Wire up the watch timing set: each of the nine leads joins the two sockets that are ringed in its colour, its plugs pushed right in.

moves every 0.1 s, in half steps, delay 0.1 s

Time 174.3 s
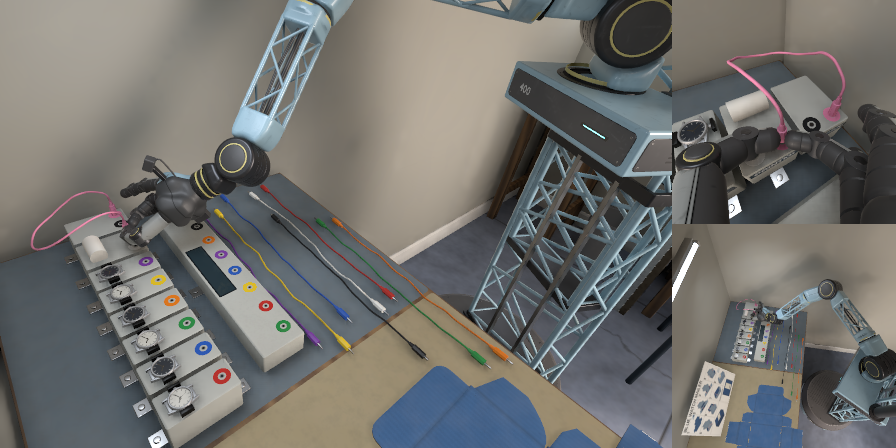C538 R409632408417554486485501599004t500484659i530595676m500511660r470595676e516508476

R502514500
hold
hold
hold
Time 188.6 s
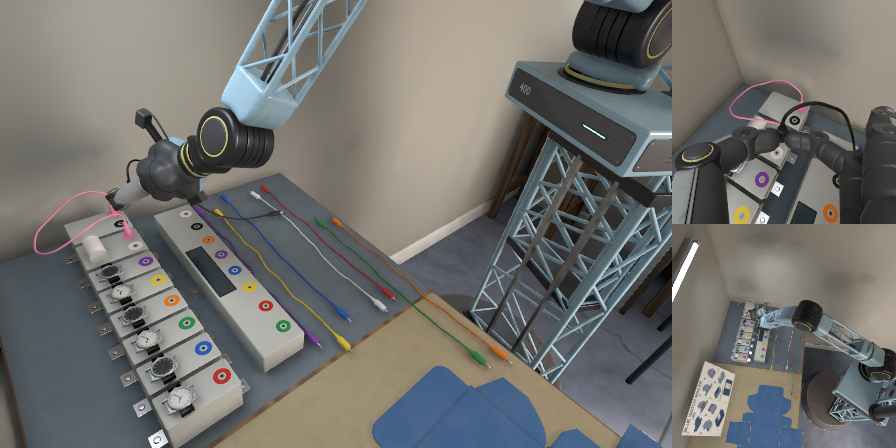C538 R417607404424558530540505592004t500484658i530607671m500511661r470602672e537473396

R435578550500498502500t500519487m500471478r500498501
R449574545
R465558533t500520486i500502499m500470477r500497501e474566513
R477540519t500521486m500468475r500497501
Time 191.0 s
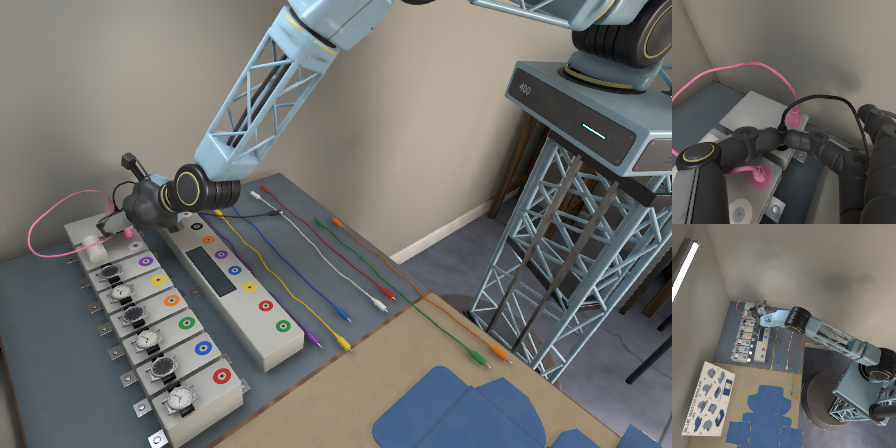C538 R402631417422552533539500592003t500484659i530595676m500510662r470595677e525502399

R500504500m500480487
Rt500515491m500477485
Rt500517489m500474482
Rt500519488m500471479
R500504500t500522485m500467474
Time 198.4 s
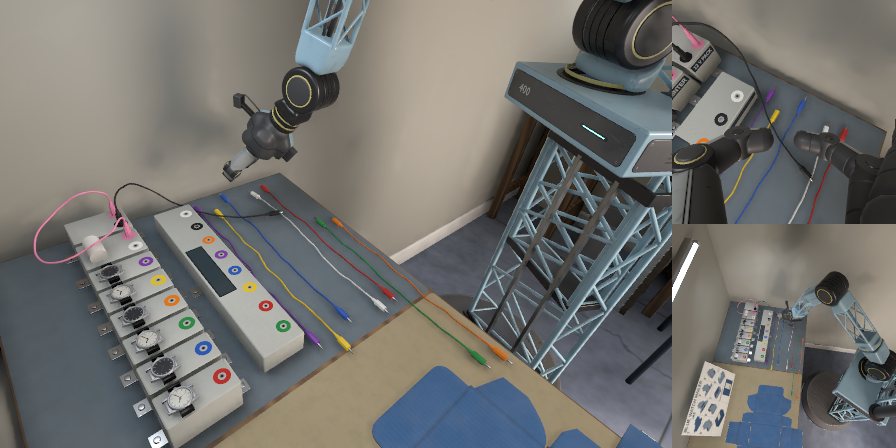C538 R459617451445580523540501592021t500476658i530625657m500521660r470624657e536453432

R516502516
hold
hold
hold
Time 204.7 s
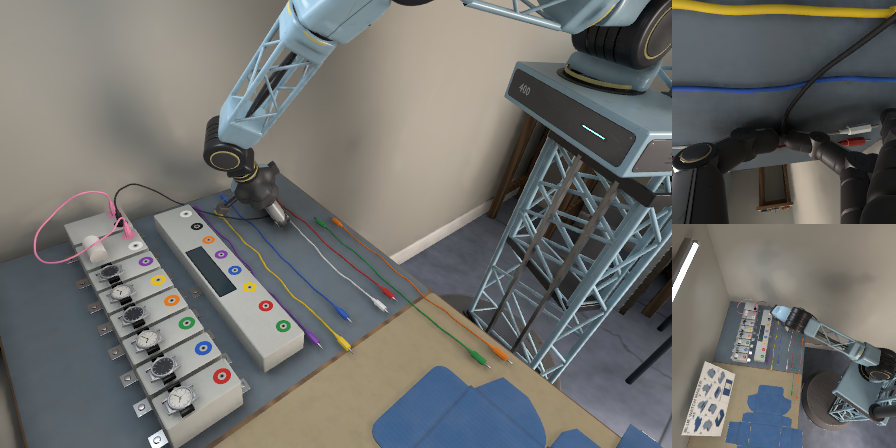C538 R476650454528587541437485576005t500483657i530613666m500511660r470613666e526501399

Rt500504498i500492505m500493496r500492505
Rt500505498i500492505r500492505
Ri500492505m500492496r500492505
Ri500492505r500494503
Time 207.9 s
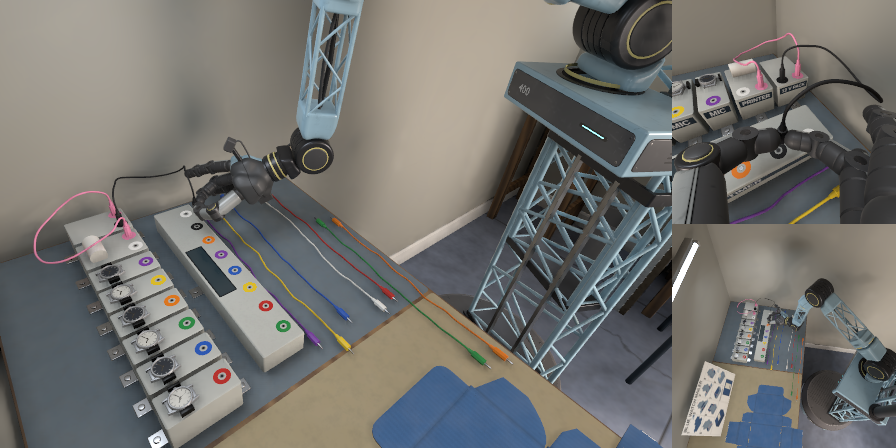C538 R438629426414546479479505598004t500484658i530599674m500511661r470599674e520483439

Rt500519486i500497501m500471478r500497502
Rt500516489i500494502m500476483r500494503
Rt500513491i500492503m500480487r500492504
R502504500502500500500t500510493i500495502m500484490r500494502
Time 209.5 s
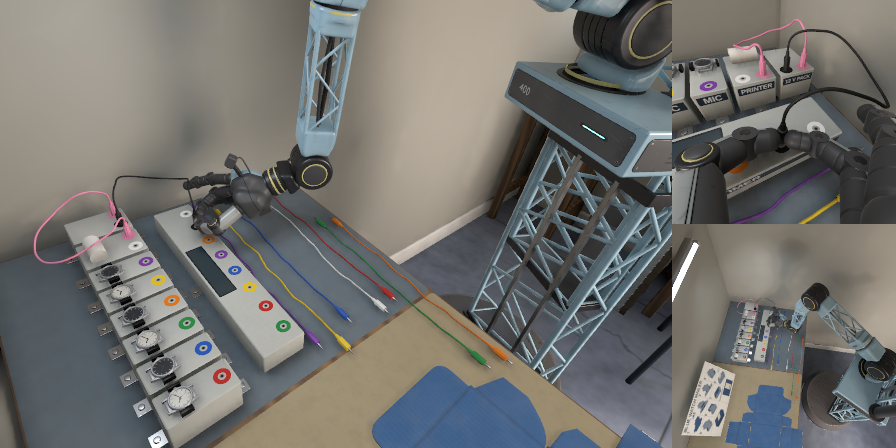C538 R438636425413545480478499597004t500484658i530595676m500511661r470594676e518490436

Rt500519486m500471478
R500506500t500521484m500468475
R500510500
R500512500t500521485
R500512500
hold
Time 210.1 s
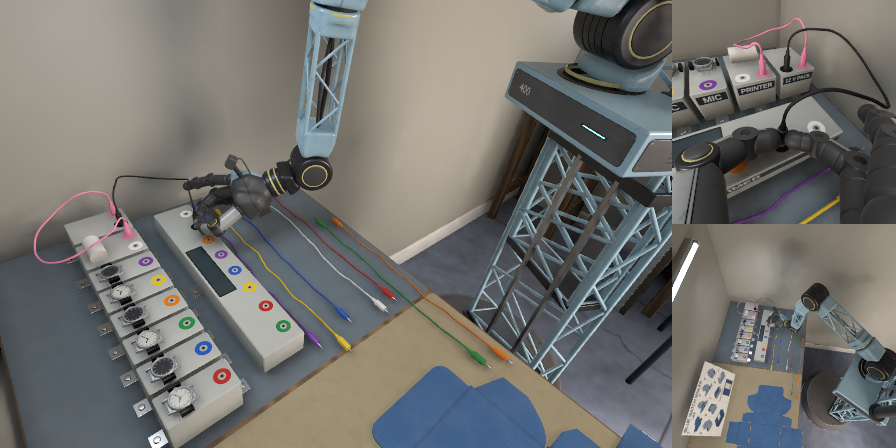C538 R438636425413545480478499597004t500484658i530595676m500511661r470594676e518491436

hold
R500508500t500515490m500476484
R500506500500500500500t500505497m500492496
R500504498t500499500m500500501
R500500498m500501500
R498492500t500498500
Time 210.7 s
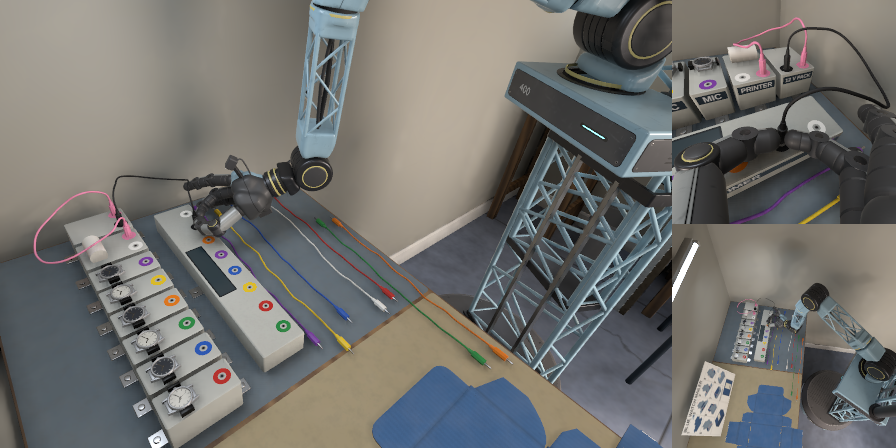C538 R438637425413545480478499597004t500484658i530595676m500511661r470594676e517491436

R498486500t500498500m500502499
R498480500t500496500m500504500
R496478498t500497500i500514493m500506500r500514493e506480494
R492484498t500499500i500517491m500504500r500517491e504488492
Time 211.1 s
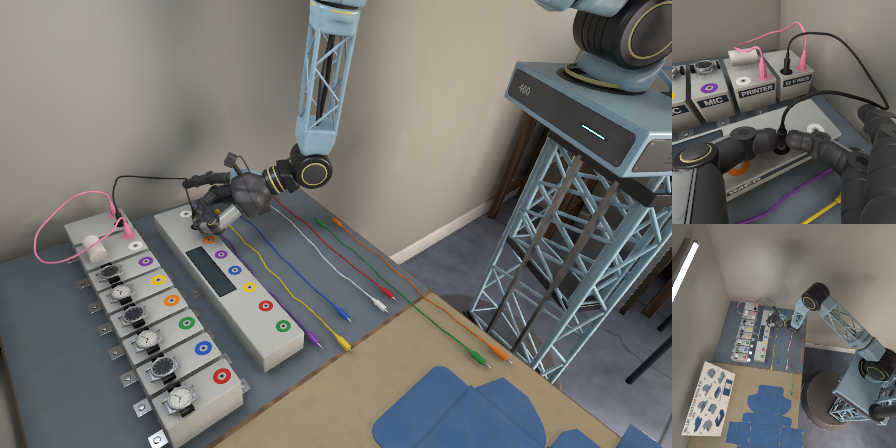C538 R438634425413545480478499597008t500482658i530595676m500513661r470594676e518489436

R490494498i500517490m500502499r500517490
R492500498t500501500i500516489r500516489
Ri500514490r500513490
Ri500511492r500510492
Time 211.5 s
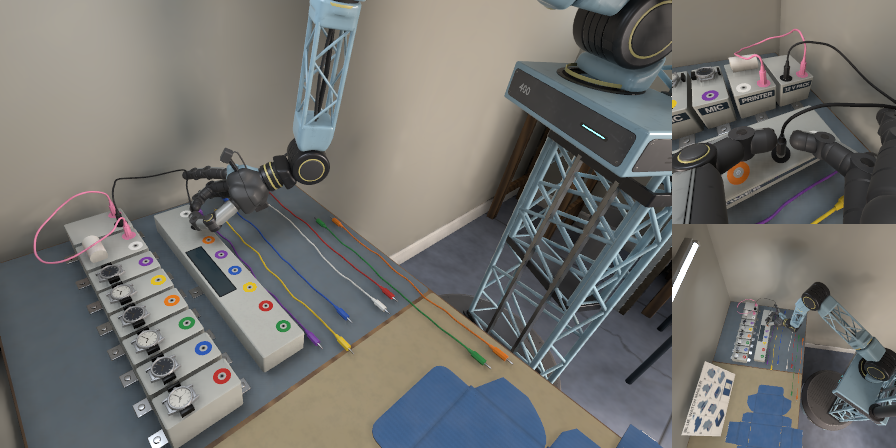C538 R436632424413545480478499597013t500480658i530613666m500516660r470613666e519487435

Rr500507495
Ri500502498
hold
Ri500503498
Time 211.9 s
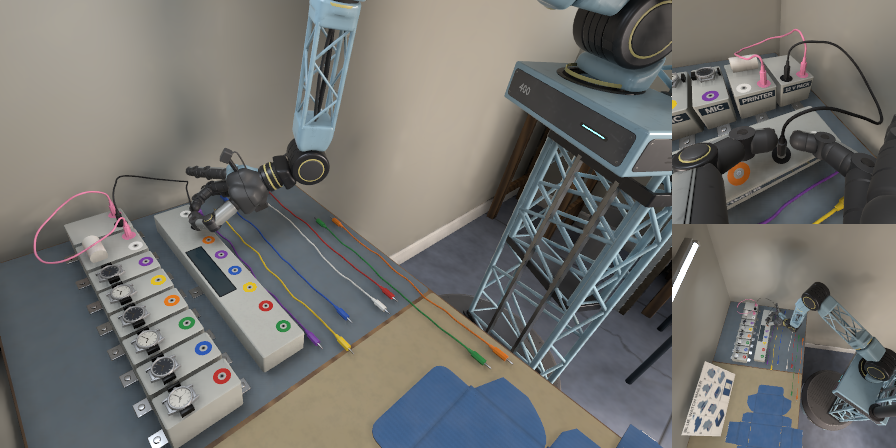C538 R436632424413545480478499597012t500481658i530623659m500516660r470624657e519487435

Rt500502500i500502498m500498500
Rt500505500i500502498m500495500
hold
Rt500505500m500495500
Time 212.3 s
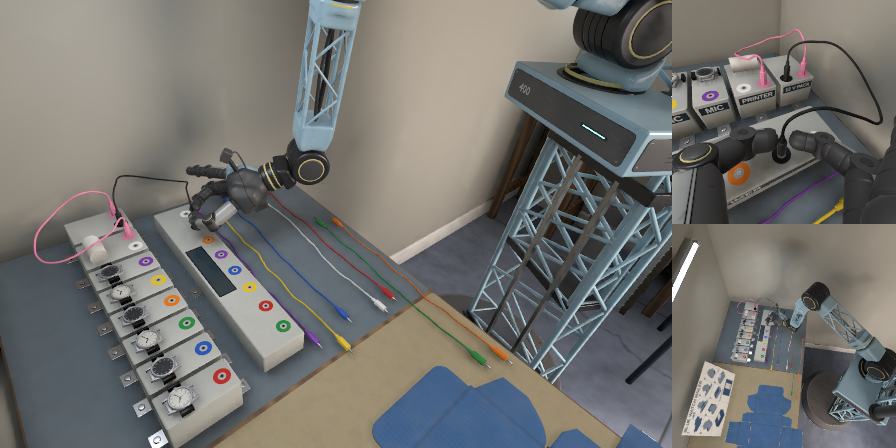C538 R436632424413545480478499597009t500482658i530624657m500515660r470625657e519487435

Rt500504500m500495500
R500502500t500499500m500499500
R500508500t500507495i500497503m500487492r500497502
R500514500t500515490i500493506m500475483r500494505
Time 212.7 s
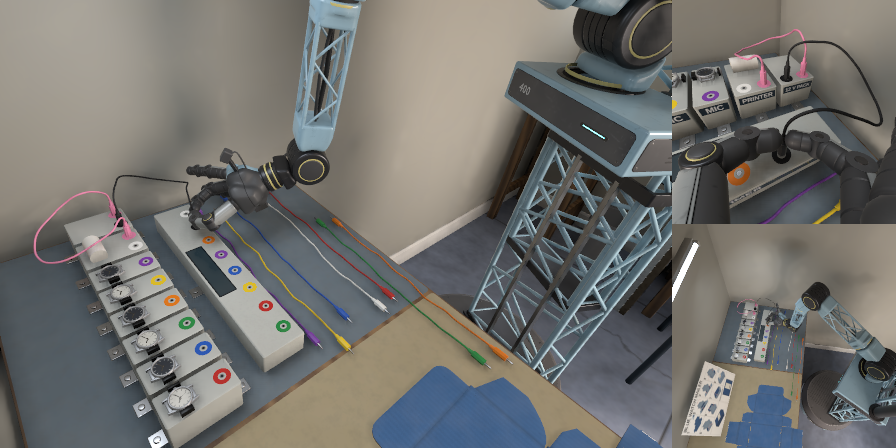C538 R436632424413545480478499597002t500486659i530624657m500511661r470625657e519488435

R500518500t500521485m500468475r500493506
R500522502i500492506r500492506
R502526502t500520486i500492506m500469476r500492506
R504530504t500520487i500492506r500492506
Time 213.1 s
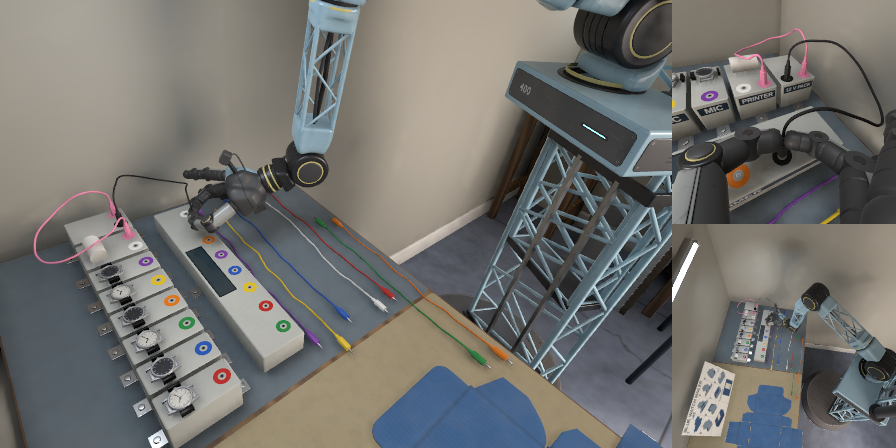C538 R435633424412544480478499597000t500487657i530617663m500510659r470618663e518489435

R504534504i500492505r500492505
R504534502i500492505r500492505
R504534504i500492505m500469477r500492505
R504536504i500492505r500492505
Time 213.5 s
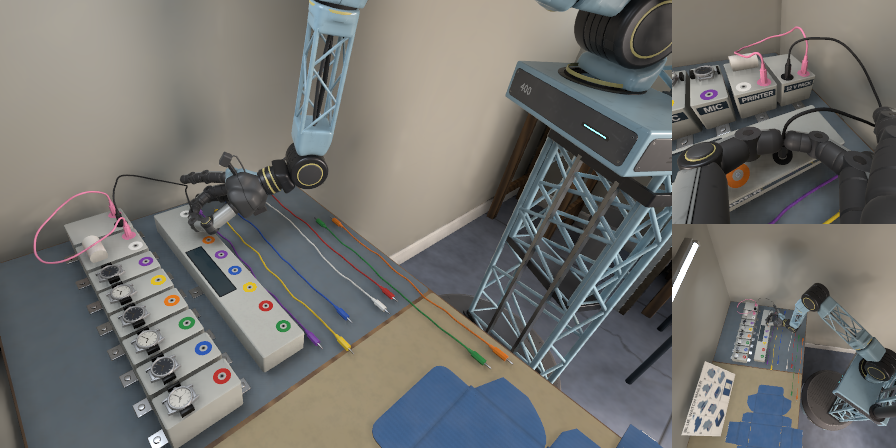C538 R435634423412544480478499597000t500487656i530607670m500510659r470607670e518490435

R504538504r500492504
hold
hold
R502522502500500498500t500517490i500502498m500472481r500502499
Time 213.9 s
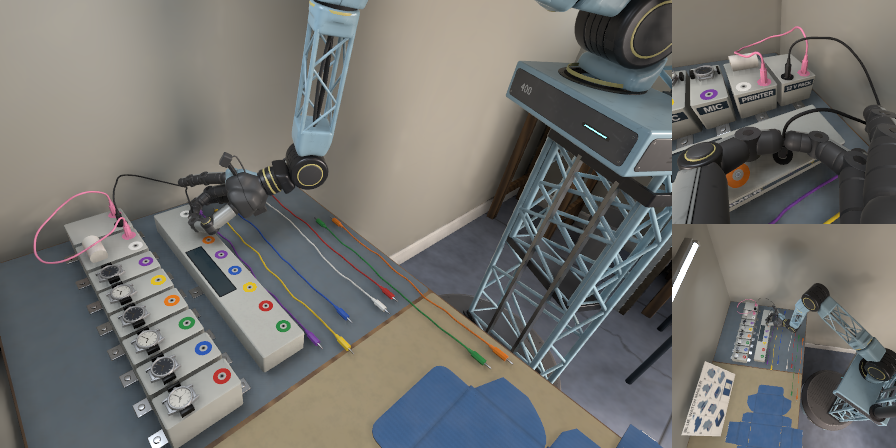C538 R435634423412544480478500597000t500487656i530600675m500510659r470598675e518491435

R500510498500500500500t500507496i500512493m500487491r500513493
R498502498t500494501i500519487m500504499r500520488
R500492498t500490502i500520486m500511501r500521486
R512472502t500489503m500512502r500514489
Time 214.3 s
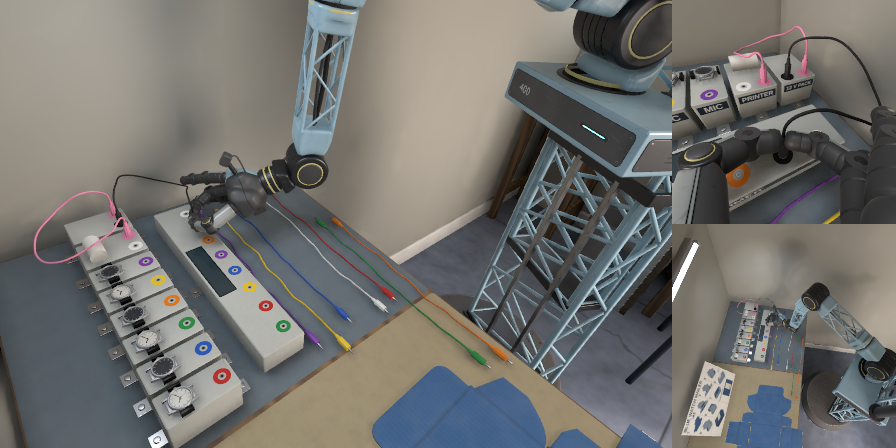C538 R436634423413544480478500597001t500486656i530611668m500511659r470608669e518490436

R530452507t500492501i500509492m500511502r500509492
R558434509t500497500m500504501e524432501
R578430508500500498500i500504496e530422499
R594436498496506488500m500499500e540406493
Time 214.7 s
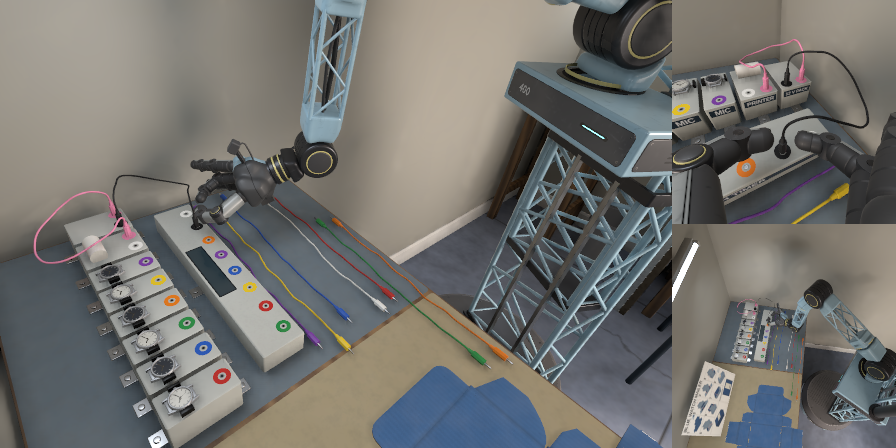C538 R442625425412544480478500597023t500476658i530621661m500522660r470623658e521480436

R600448489493514474500m500499500e550398489
R603466475489520462500e558396484
R599482465489524454500e563404482
R591496458489524452500i500505496e559420478
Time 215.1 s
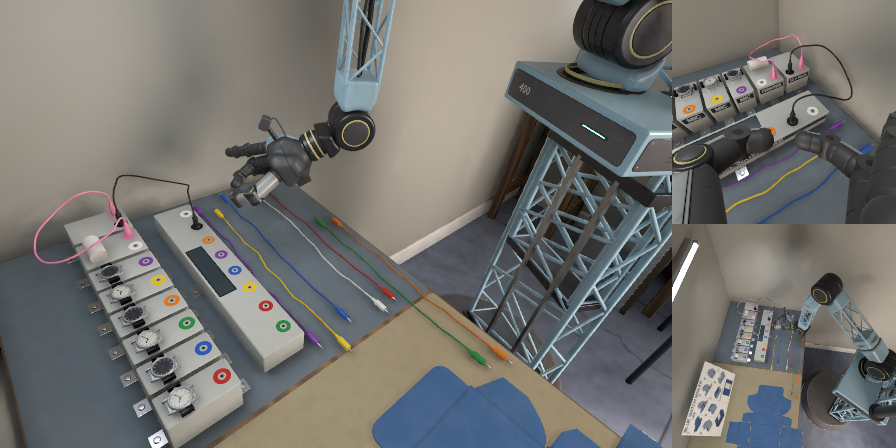C538 R462614423419556485486507599022t500477658i530621660m500522660r470624657e531460434

R585504454487524450500
R581510456487526448500
R579512456489526448500i500501499
R575512458489524448500
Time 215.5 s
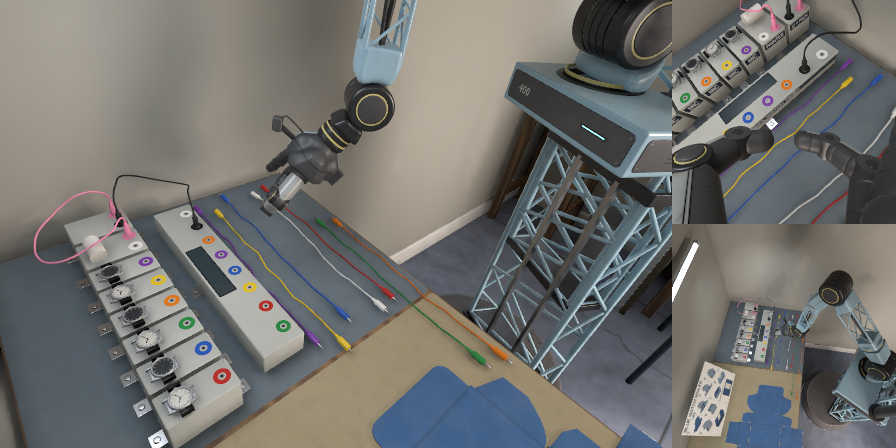C538 R481615414440580492509517598021t500477658i530625657m500521660r470624657e541446430

R573510458487524450500
R571510460487524450500
R573512460487524448500
R571514458487524448500
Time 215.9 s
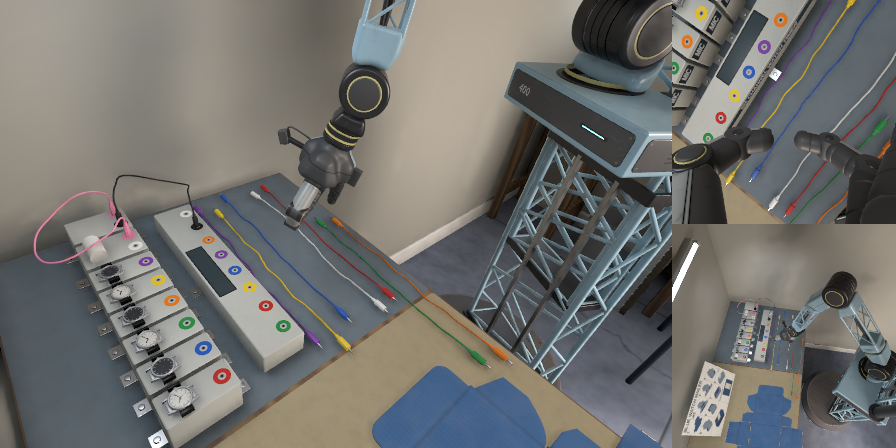C538 R497618406469595492532518593021t500477658i530625657m500521660r470624657e547441426

R571514460487524450500
R573512460487524450500e484520488
R577514460487526448500e476528497
R579518458487526448500e466538505
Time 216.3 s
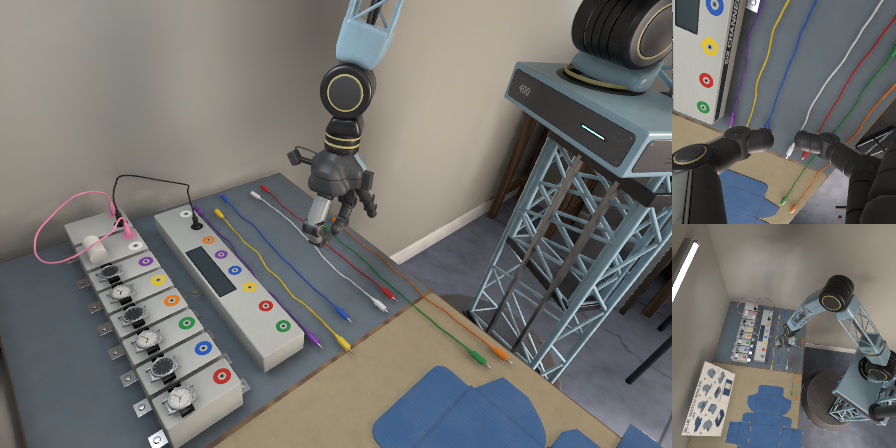C538 R513620398502599486553511584021t500477658i530625657m500521660r470624657e547443421

R581526458487524450500
R581540458485524450500
R577558462485524452500
R555576473489520460500
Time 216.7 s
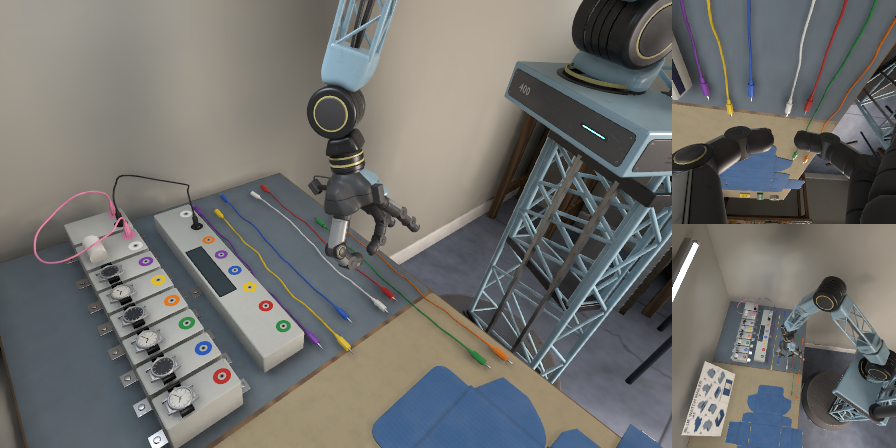C538 R530626389532591475569496572021t500477658i530625657m500521660r470624657e539452422

R532584483493514472500
R516572490494508484500
R506548498
R500522502498500500500
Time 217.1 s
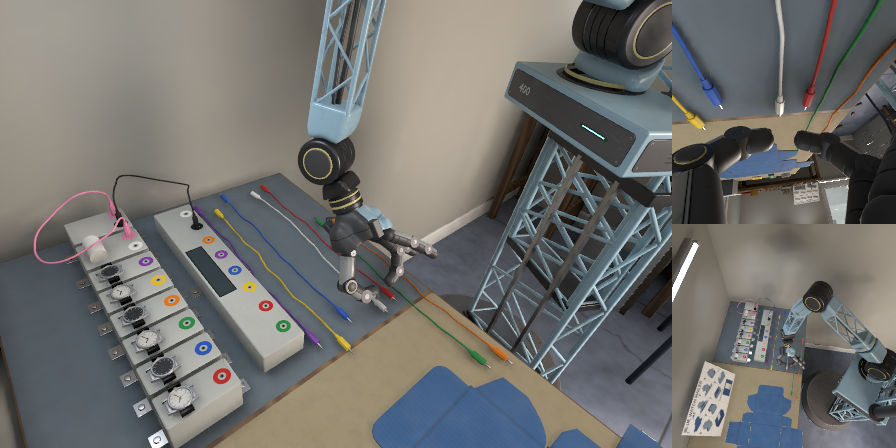C538 R539641384547581466574484565021t500477658i530625657m500521660r470624657e527472424

hold
hold
hold
hold
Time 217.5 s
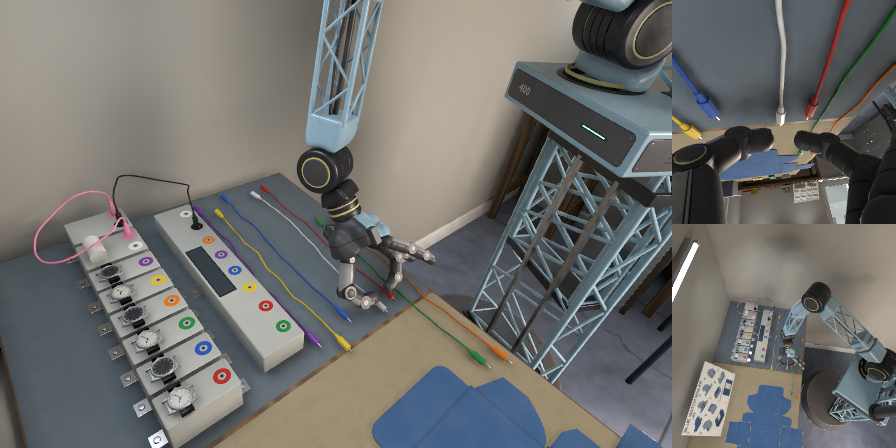C538 R539644385547581465574484565021t500477658i530625657m500521660r470624657e525475425

R502506500
R502510498
R500512498
R500512500
R500512500
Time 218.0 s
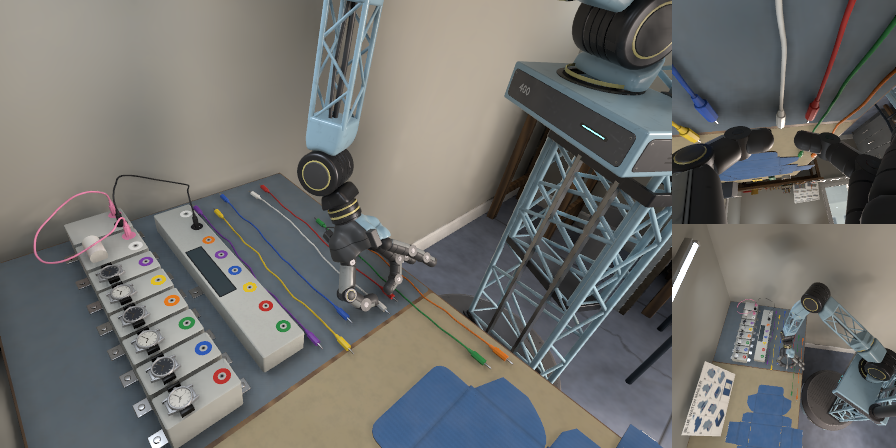C538 R539645384547581465574484565021t500477658i530625657m500521660r470624657e524476425

R500510500
R500510500
R500512500
R500512500
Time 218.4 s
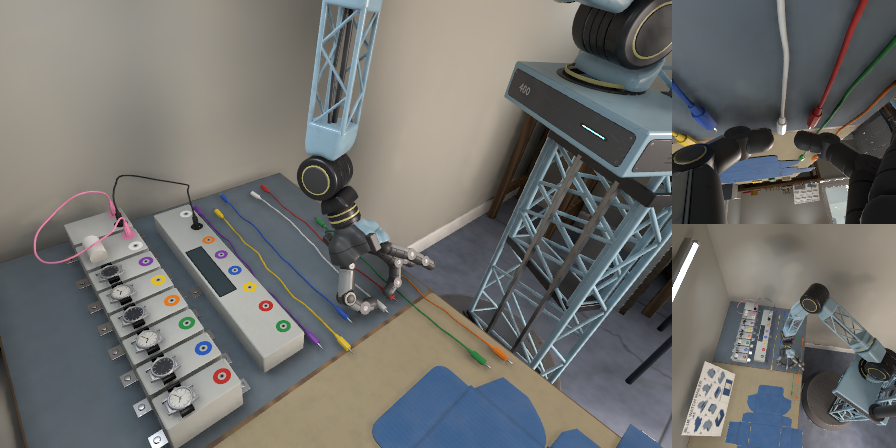C538 R539648384547581465574484565021t500477658i530625657m500521660r470624657e524478425

R500510500
R500510500
R500508500
R500500500
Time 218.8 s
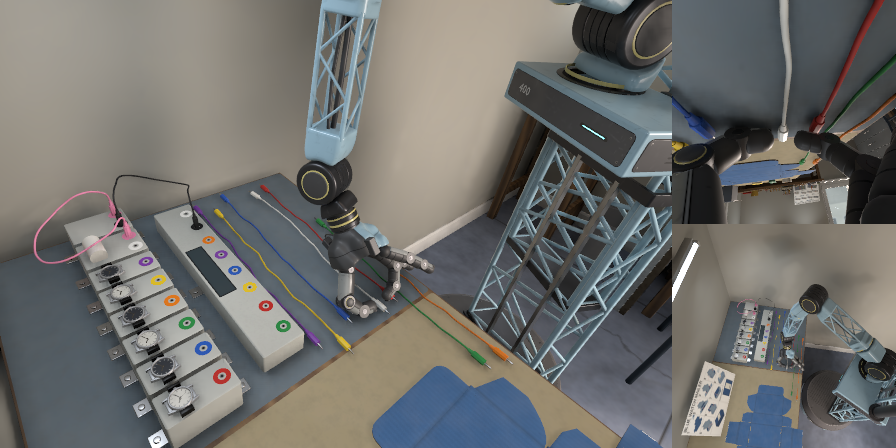C538 R539650384547581465574485565021t500477657i530625657m500521660r470624657e523481425

hold
Rt500499501
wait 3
Rt500500501m500499500
R502502502t500504501m500495500
hold
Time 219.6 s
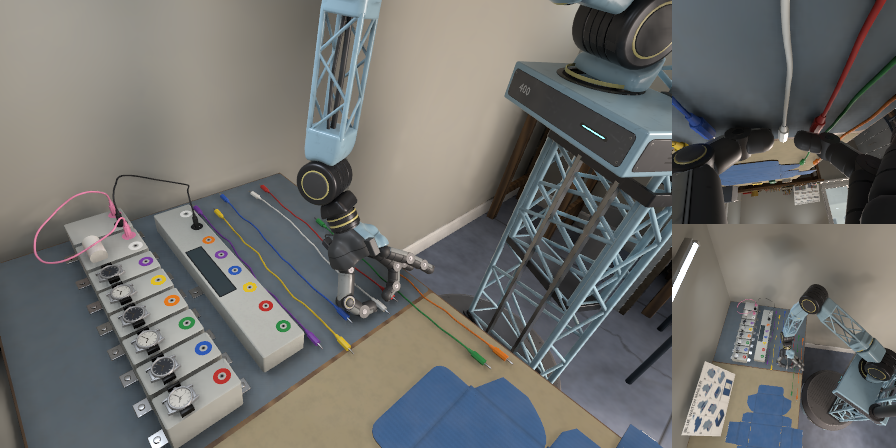C538 R539650384547581465574485565021t500477658i530625657m500521660r470624657e523480425

R502504500t500504500m500495500
R500504500t500504500m500495500
Rm500495500
Rt500503501m500495500
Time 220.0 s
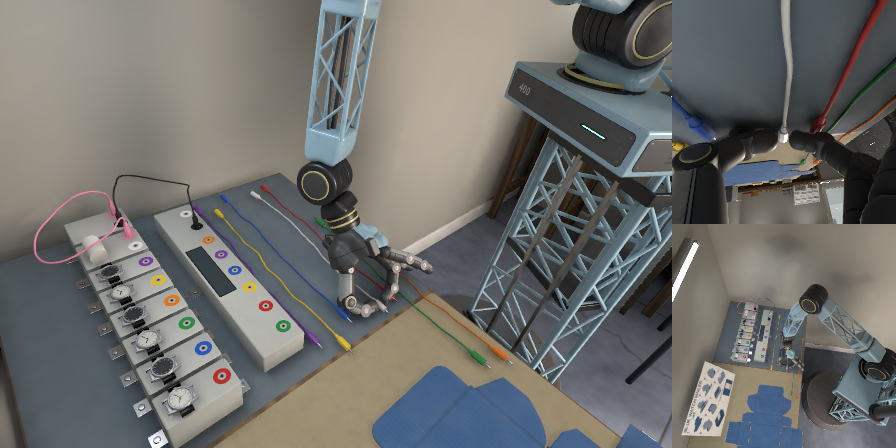C538 R539650384547581465574485565010t500482657i530625657m500515660r470624657e523481425

Rt500503501m500495500
Rt500504500m500495500
R502504500t500499500m500499499
R502502500t500502498i500498502m500494496r500498502
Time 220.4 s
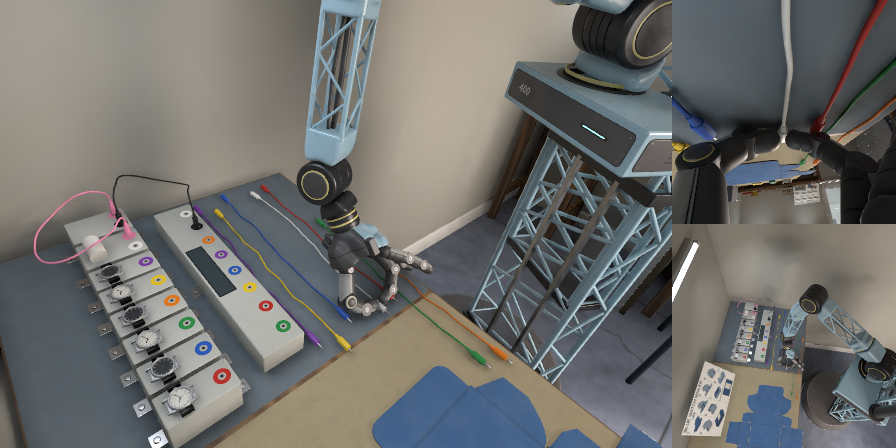C538 R539650384547581465574485565004t500484658i530625657m500512661r470624657e523481425

R502494500t500509494i500495505m500483489r500495504
R500482500t500516490i500493506m500474481r500493506
R500466500502500502500i500492507m500475482r500492506
R498452500502498504500t500514492i500492506m500479486r500492506
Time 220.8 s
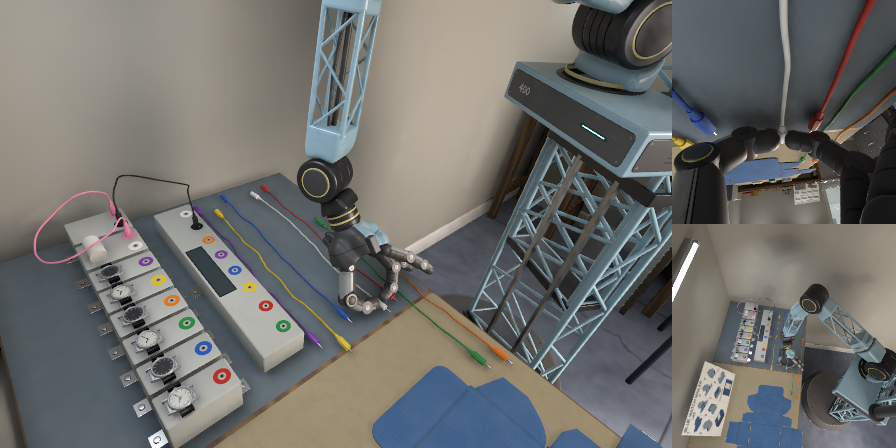C538 R539648384547581465574485565004t500483658i530620661m500511660r470619661e523479425

R494428498502494510500t500510494i500492506m500484491r500492506e534422505
R488406500504488518500i500492506r500492505e552398501
R476394499505484524500t500511493i500492505m500483489r500492505
R466394497505484526500i500493504r500492505
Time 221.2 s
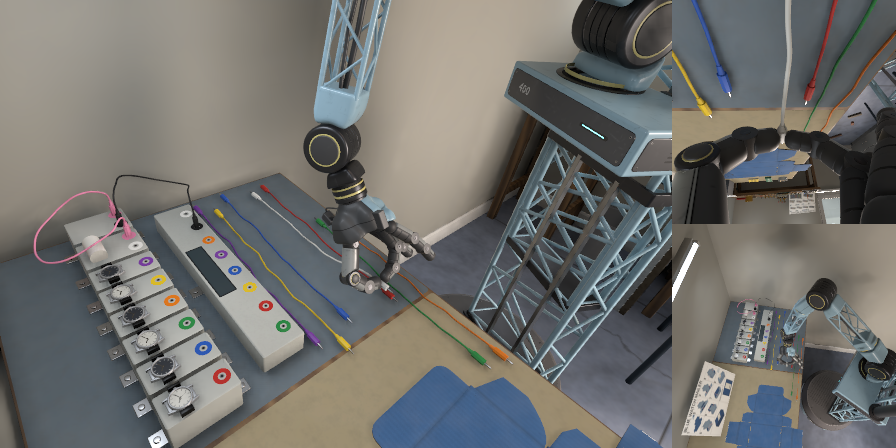C538 R537632384541586469572491569004t500483658i530611668m500511661r470610668e531464425

R452398497505482528500t500513492i500497502m500479487r500492505
R442400500505480530500t500515490i500495503m500476483r500492504
R438402498507480532500t500517489i500495503m500473481r500491504
R436406496507480532500t500519487i500497501m500471478r500493503
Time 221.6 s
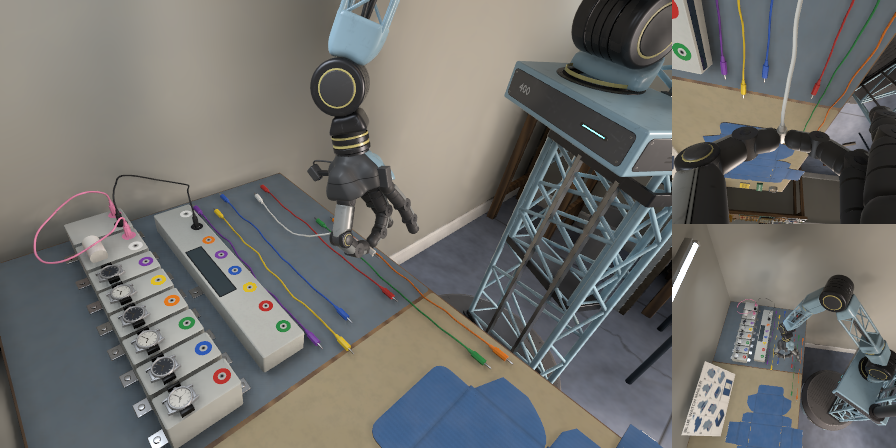C538 R526610384525594477563503578004t500483658i530604672m500511661r470600673e548441421

R432412498507480534500t500521485i500499500m500468475
R426416502507480536500i500498501
R416428504507480536500i500496502
R406444508507478536500
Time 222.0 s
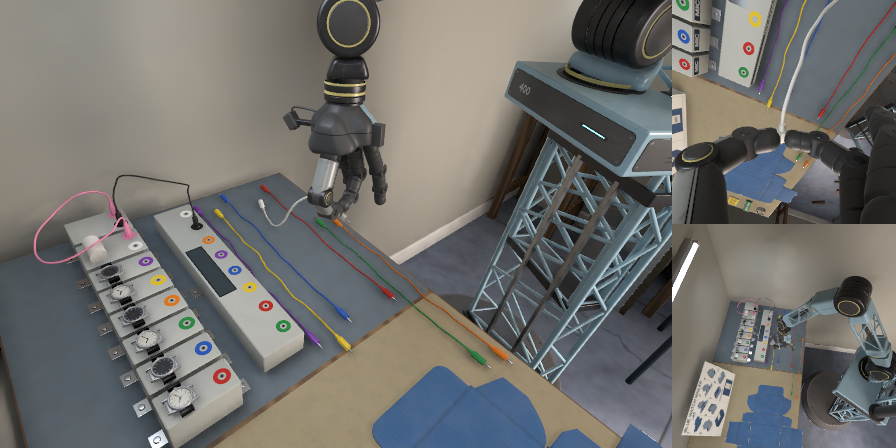C538 R511592385504599483549513586004t500483659i530601674m500511661r470595676e564427418

R396470513507478536500
R392494517507478538500i500498501
R393520519507478538500
R393536521507478538500
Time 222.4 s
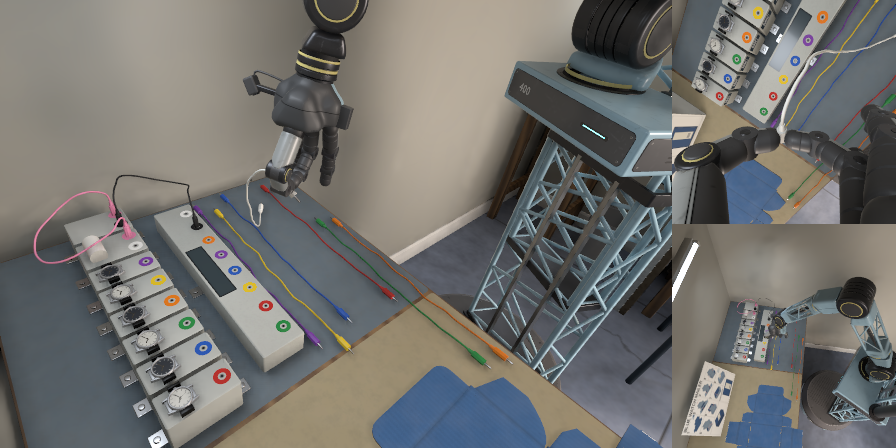C538 R489587387480597487530519594004t500483659i530598675m500511661r470595676e567425417

R395546525507480538500
R395548525507480540500
R397550525505480540500
R399550525505480538500e427564528
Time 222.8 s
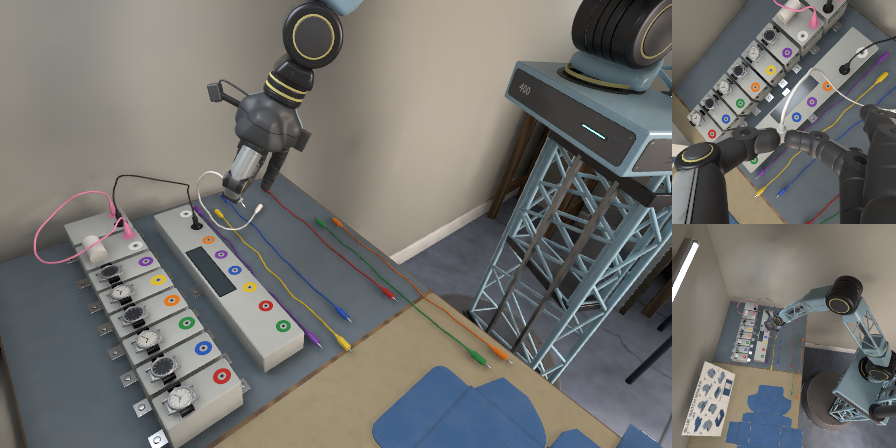C538 R466596392458590487510519598004t500483659i530597676m500511661r470595676e556434418

R397550527505480536500e429570526
R399550525505480536500
R397550523505482534500
R397552523505482534500
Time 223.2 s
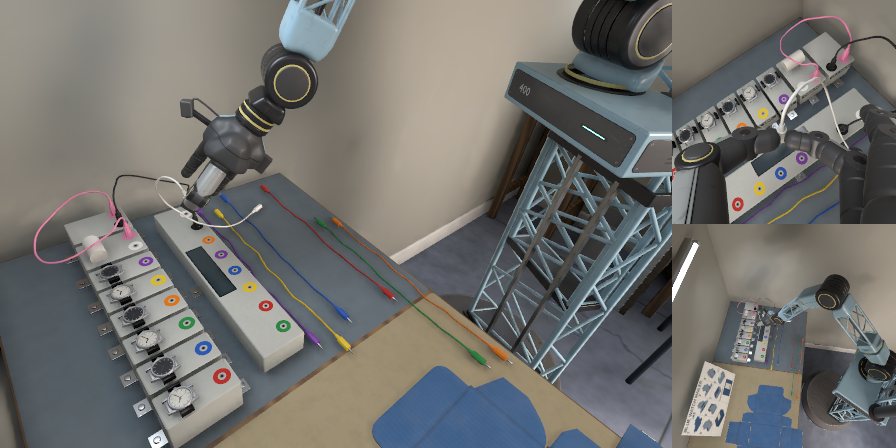C538 R445605397439577483491515599004t500483659i530597676m500511661r470595676e542448424

R399556523503482532500
R403560519503484530500e435602528
R412564514503486526500e444604517
R426566504503488522500e452602509
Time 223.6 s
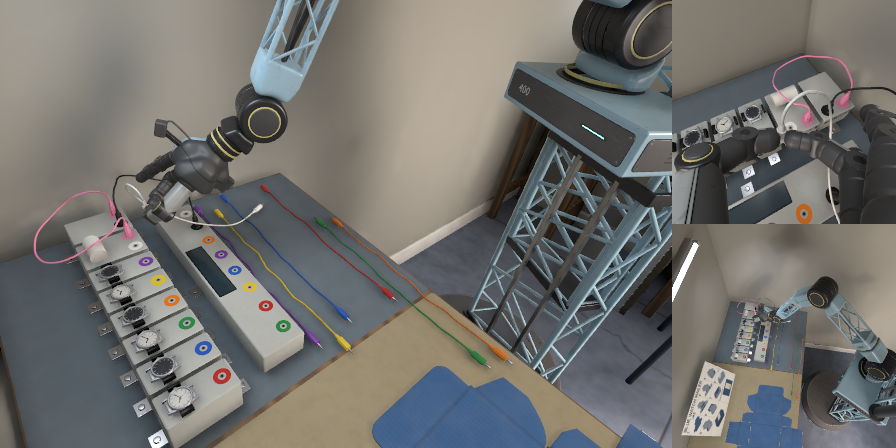C538 R423615401427564477476507597004t500483659i530597676m500511661r470595676e528466430

R450556499502492516500e464584505
R470542499e478558501
R486524500e488532500
Rt500522485i500499500r500499501e496512498
